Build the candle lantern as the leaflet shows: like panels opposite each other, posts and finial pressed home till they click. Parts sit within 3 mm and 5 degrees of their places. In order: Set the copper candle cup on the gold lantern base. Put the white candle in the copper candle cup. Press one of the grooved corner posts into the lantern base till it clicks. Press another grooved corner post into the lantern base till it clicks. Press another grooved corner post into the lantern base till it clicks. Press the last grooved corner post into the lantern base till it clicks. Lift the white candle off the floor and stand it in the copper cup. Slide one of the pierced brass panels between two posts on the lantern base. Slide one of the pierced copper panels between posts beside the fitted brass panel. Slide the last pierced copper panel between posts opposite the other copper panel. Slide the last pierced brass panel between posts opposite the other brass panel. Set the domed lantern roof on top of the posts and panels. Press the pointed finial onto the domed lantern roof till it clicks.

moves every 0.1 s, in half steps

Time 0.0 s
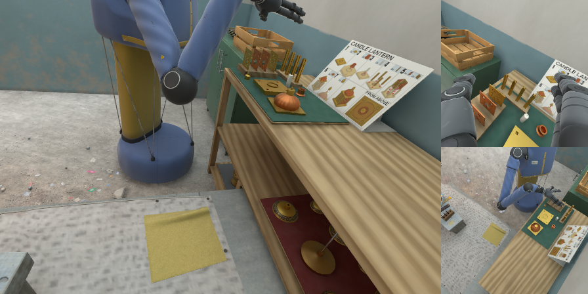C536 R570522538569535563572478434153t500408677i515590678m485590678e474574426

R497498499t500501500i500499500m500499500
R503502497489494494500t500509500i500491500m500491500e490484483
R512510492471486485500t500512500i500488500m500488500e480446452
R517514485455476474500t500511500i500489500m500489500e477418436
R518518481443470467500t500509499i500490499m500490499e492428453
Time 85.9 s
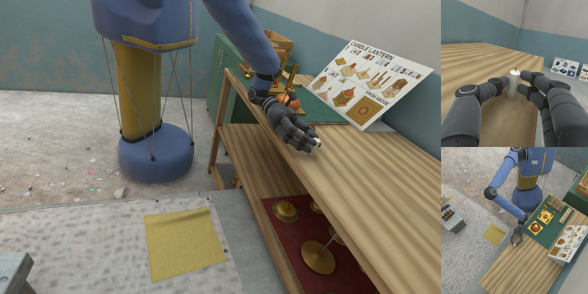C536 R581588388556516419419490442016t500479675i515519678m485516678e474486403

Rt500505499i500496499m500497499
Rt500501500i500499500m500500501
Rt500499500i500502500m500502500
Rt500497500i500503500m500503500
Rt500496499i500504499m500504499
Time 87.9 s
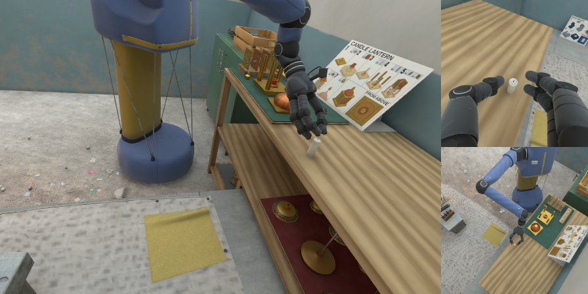C536 R581576389541563434420489440040t500468676i515531678m485530678e457476396

R504488495532502522500e517474511
R504488495531502520500e519482510
R504490495529502521500e527488513
R507488496530502523500e535492515
R505490497530502523500
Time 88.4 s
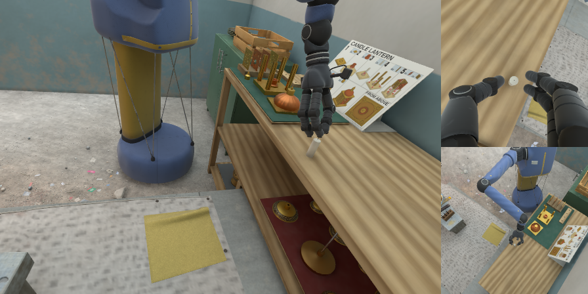C536 R583574388523587457421490439040t500468676i515531678m485530678e460470399

R504492495529502521500e544494520
R504492495529502521500e555484528
R506488495529502521500e567472537
R504490495530502523500e574478542
R504490495529504521500e584484549
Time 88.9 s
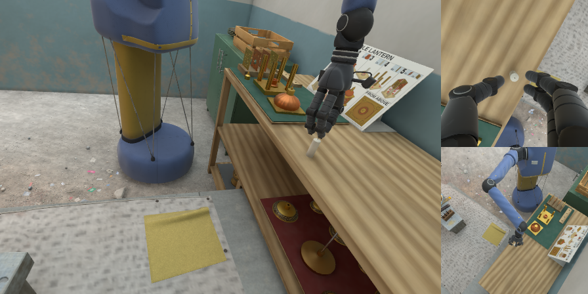C536 R583573387506598480422492438040t500468676i515531678m485530678e471464405

R505492497526504520500e587486554
R504492498521502514500e580490549
R502492499514500509500e558496537
hold
hold
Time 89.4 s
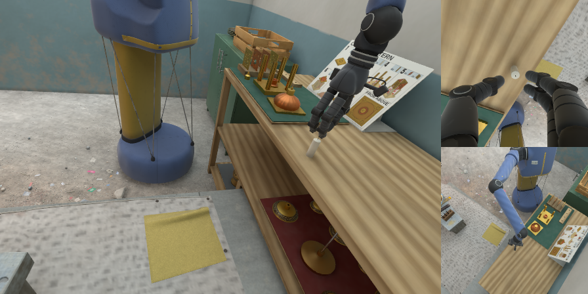C536 R584572386494600497422493438040t500468676i515531678m485530678e483460414

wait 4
R498498501
hold
hold
hold
R496510502t500505500i500494500m500495500
R496522500
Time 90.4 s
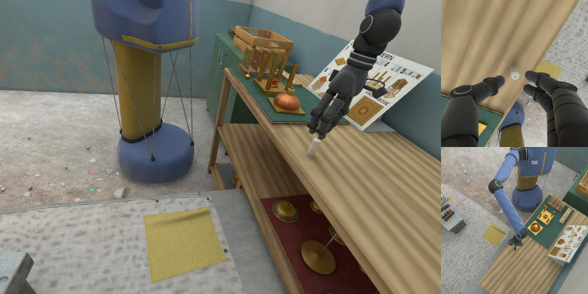C536 R584574386494600496422493438036t500471676i515528678m485528678e483460414

R497532499t500505500i500494500m500495500
R498536501t500501500i500499500m500499500
R499538503t500504499i500497499m500497499
R499534503t500502500i500498500m500498500
R498524501t500503499i500496499m500498499
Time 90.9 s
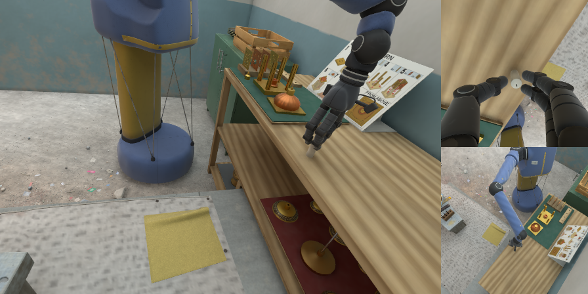C536 R584584386494600496422493438026t500476676i515523678m485524678e485466413

R496516502t500506498i500494498m500495499
Rt500501500i500499500m500499500
Rt500503500i500498500m500498500
Rt500497502i500503501m500502501
R499498503m500501501
Rt500497501
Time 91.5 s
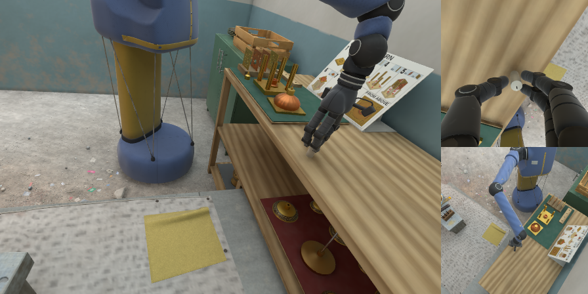C536 R584585386494600496422493438023t500477677i515522678m485523678e484467412

hold
Rt500505500i500496500m500495500
hold
Rt500505500i500496500m500495500
Rt500505500i500496500m500495500
Rt500505500i500496500m500495500
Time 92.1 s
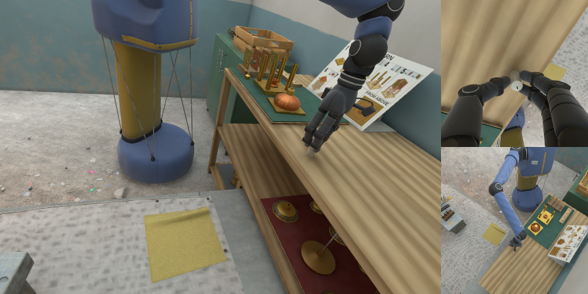C536 R584585386494600496422493438014t500481677i515518678m485518678e484467412

Rt500501500i500496500m500499500
Rt500502499i500499500m500498499
Rt500505498i500498499m500496498
Rt500508497i500496499m500494498
Rt500507497i500497498
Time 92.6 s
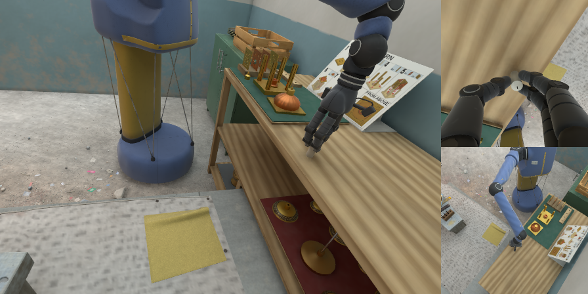C536 R584585386494600496422493438012t500483677i515517678m485517678e485467412

R496488502
R496470502t500506498i500496499
R498450510500502500500i500496499m500494498
R498434526498504501500
R495432550498506501500
